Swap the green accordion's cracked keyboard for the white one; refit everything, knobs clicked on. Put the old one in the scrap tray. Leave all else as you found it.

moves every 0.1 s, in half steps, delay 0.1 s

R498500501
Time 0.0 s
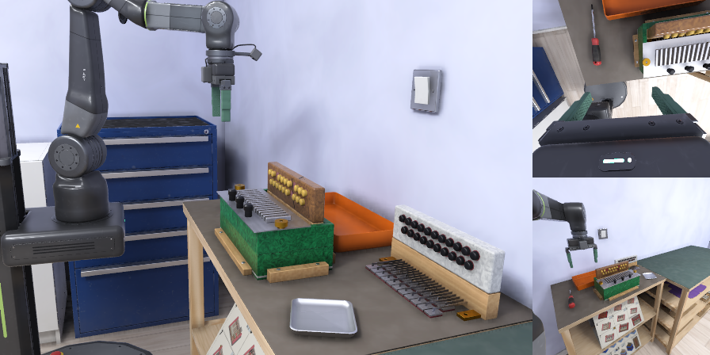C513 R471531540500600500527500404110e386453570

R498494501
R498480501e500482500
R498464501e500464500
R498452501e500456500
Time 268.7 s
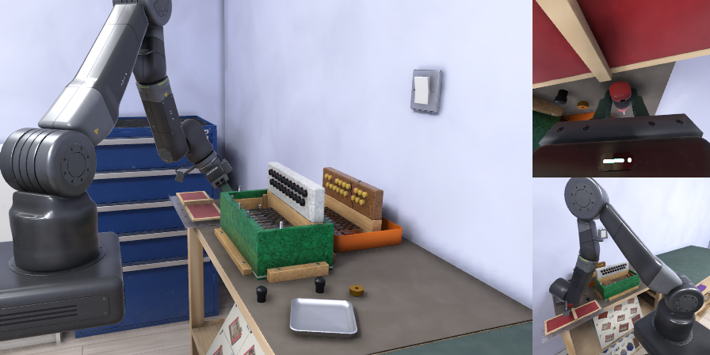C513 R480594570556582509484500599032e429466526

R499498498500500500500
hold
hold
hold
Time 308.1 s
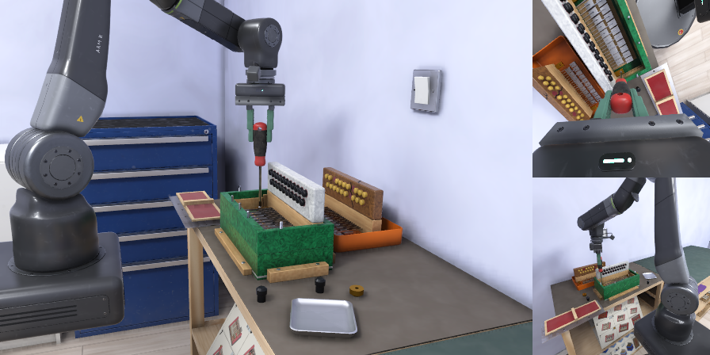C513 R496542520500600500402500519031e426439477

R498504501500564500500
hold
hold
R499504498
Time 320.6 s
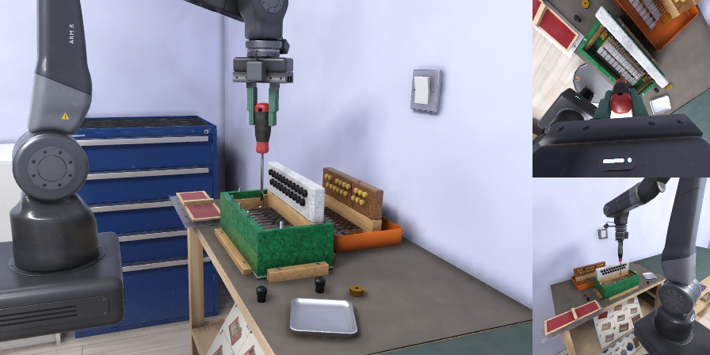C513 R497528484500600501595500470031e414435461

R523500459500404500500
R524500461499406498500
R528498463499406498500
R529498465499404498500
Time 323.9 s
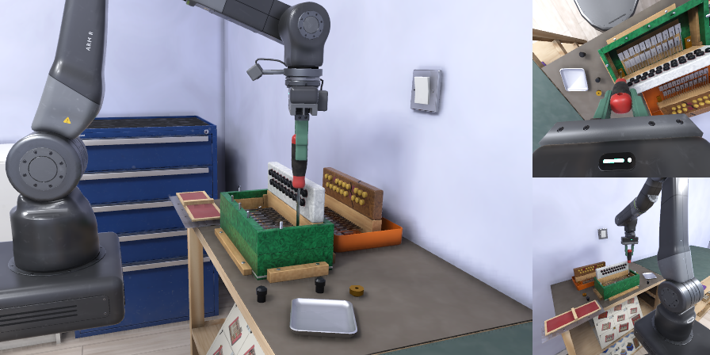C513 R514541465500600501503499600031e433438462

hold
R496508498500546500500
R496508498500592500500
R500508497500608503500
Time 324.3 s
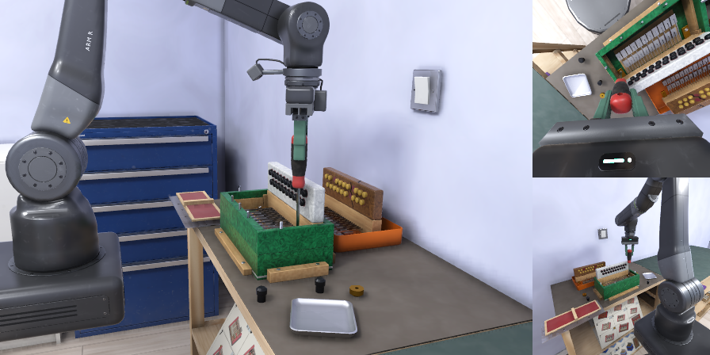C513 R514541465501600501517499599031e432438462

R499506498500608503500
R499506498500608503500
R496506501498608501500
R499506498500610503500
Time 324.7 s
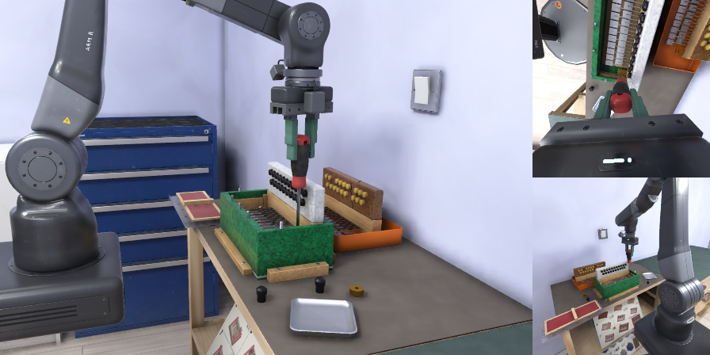C513 R514541464500600501588499547031e433438462

R495506496501610502500
R495506496501608502500
R494506502498608501500
R496506501500610503500
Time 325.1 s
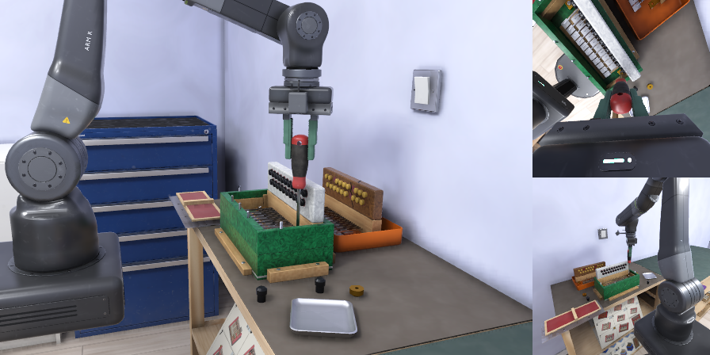C513 R514541464501600501595499467031e432438461

R497506502500610503500
R494506499501608502500
R494506499501608502500
R496506501501610502500
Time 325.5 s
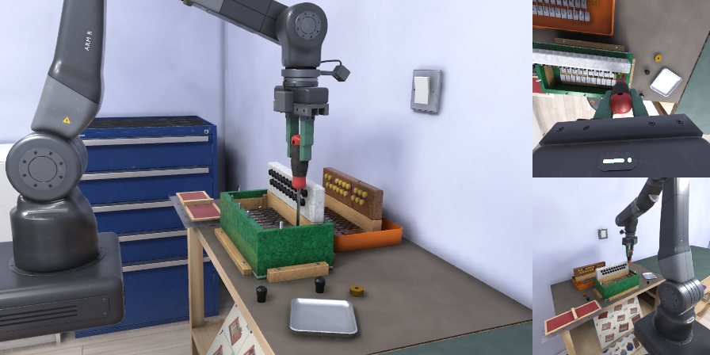C513 R513541464501600501540500409031e432438462

R500506500501610504500
R501506502501608504500
R496506501501608502500
R494506502500608500500
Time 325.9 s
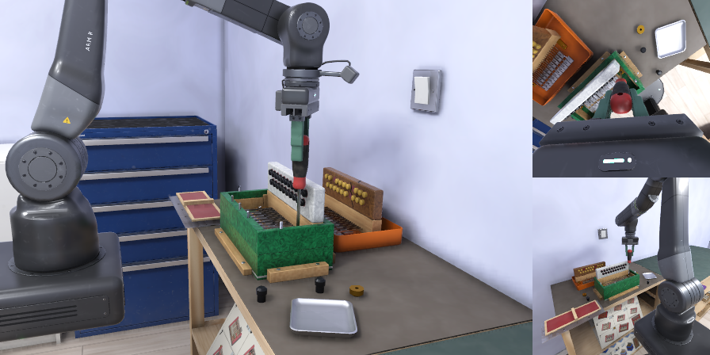C513 R514541464500600501470501405031e432438462

R497506500501610502500
R500506503500610503500
R500506503500608503500
R498506501501608502500
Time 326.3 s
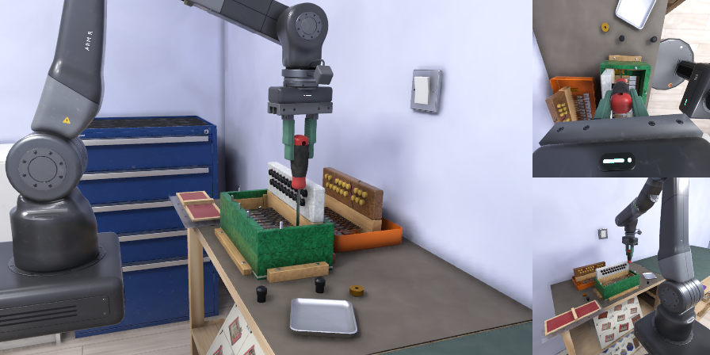C513 R514541465500600500406501467031e432438462

R500506500501610502500
R499506498501610502500
R503506500500608503500
R500506503498608501500
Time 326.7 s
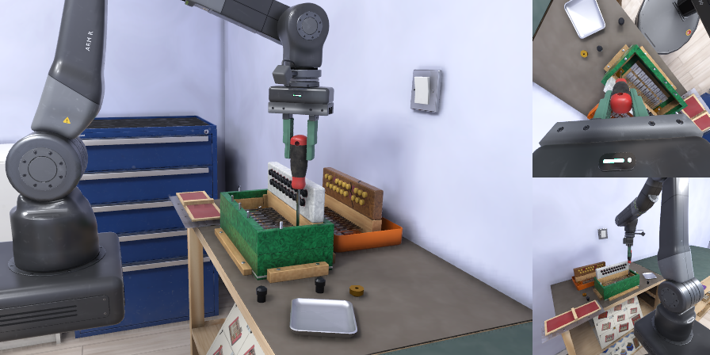C513 R514541465500600501411500547031e432438462

R498506501498602501500
R497506500500564500500
hold
R497506500500504500500
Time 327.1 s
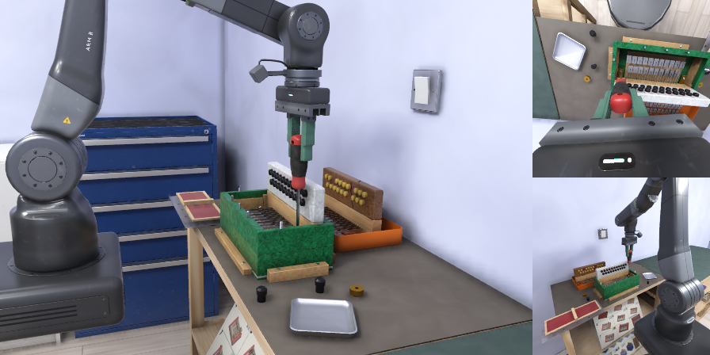C513 R514541465500600501452500588031e433438462

hold
R497504500
R497496500
R500488503498492501500
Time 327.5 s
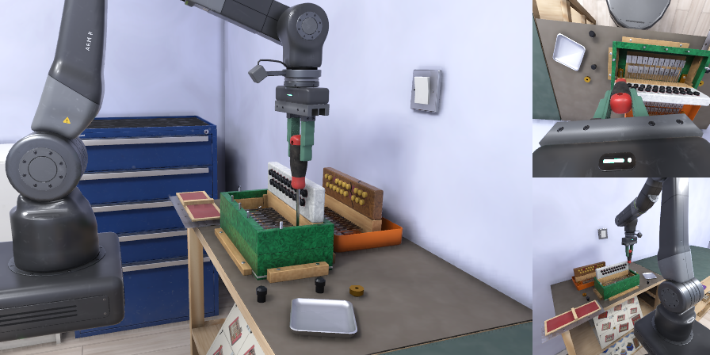C513 R514541465501600501452500588031e432438462

R500488503498456501500
R497494500500416500500
R493498497502398499500
R494498499502396499500
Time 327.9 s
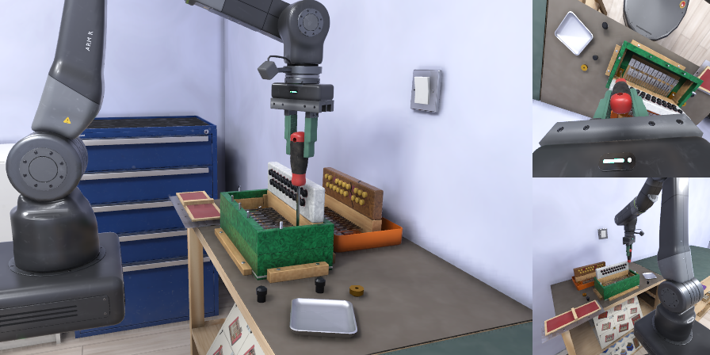C513 R514540465500600500426500567031e432438462

R497498500500396500500
R499498498500396500500
R499498498500394500500
R497498500500394500500
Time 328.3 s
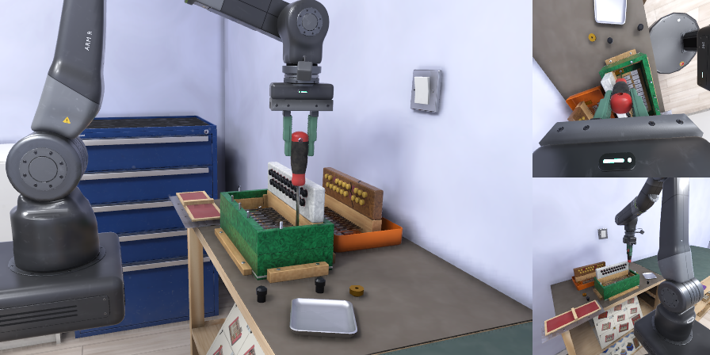C513 R514540465500600501401500484031e431438462

R494500499499396498500
R494500499499396498500
R499498498500394500500
R499498498500394500500
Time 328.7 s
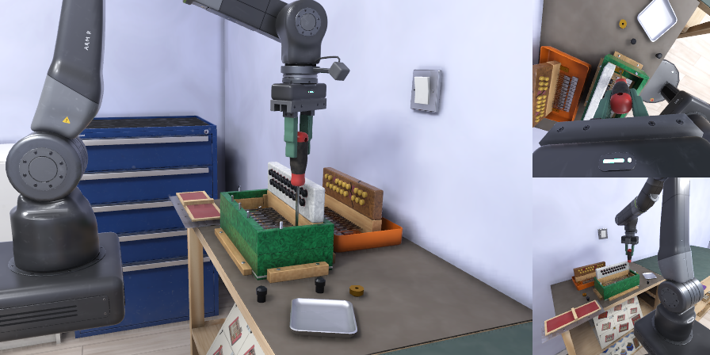C513 R513540465500600500443500418031e431438461

R499500498500396500500
R500498497500396500500
R500498497500394500500
R502498499500394500500
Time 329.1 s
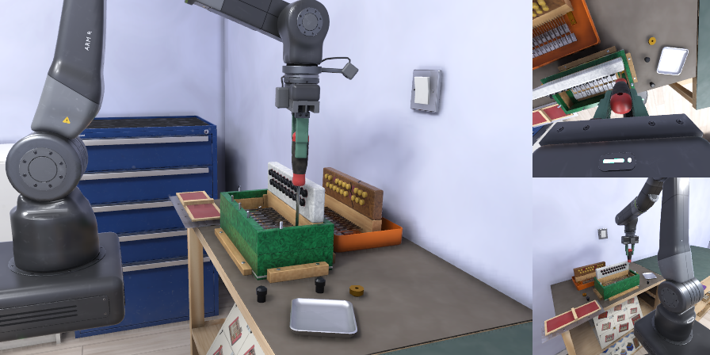C513 R514540464500600500509501400031e432438461

R496498498500396497500
R496500498500396497500
R502498499500394500500
R504498499500394500500
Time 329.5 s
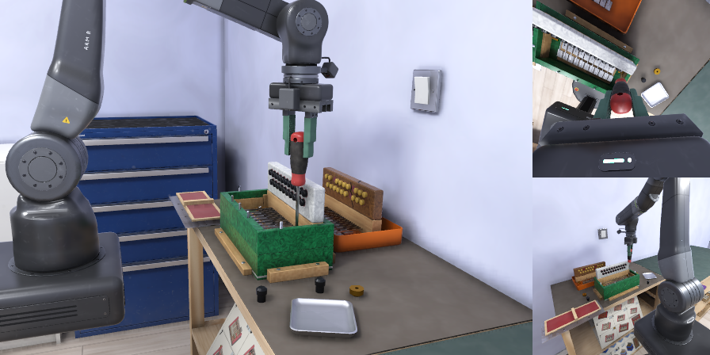C513 R513540464500600501578500437031e431438461

R498500501499396498500
R497498502499396498500
R501498502500394500500
R501500502500402500500
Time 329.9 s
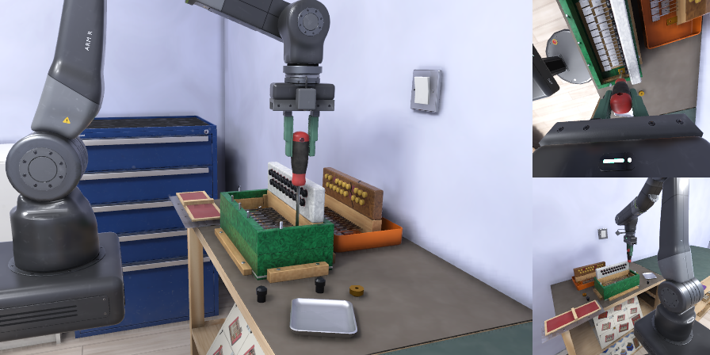C513 R514539464500600500597500522031e432438461

R499508498502440499500
R496514498502486499500
R497512500500540500500
R496506501498584501500
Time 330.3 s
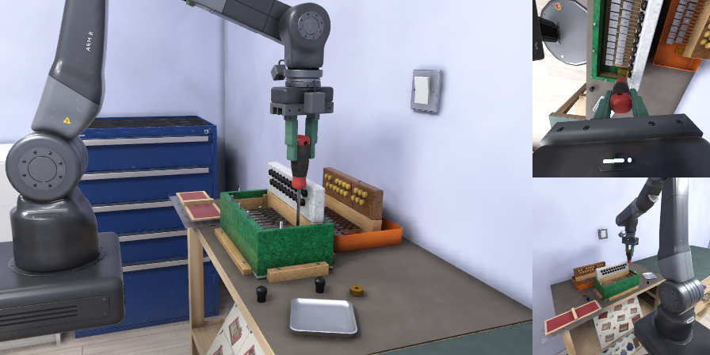C513 R514541464501600501586499551031e433438461

R496506501498604501500
R499506498500608503500
R495506496501606502500
R495506496501606502500
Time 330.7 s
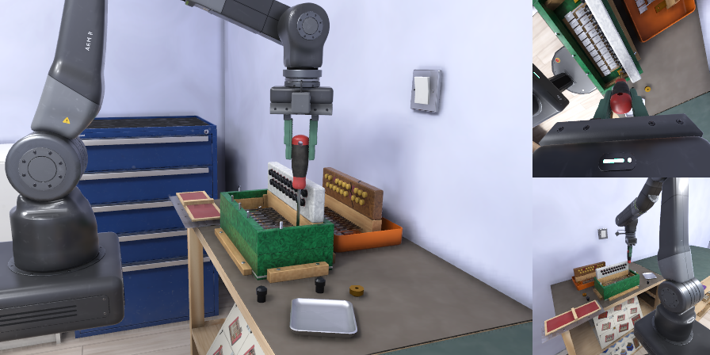C513 R514541464500600501597500478031e433438462

R497506500500608503500
R498506504498608504500
R496506501500608503500
R494506499501608502500
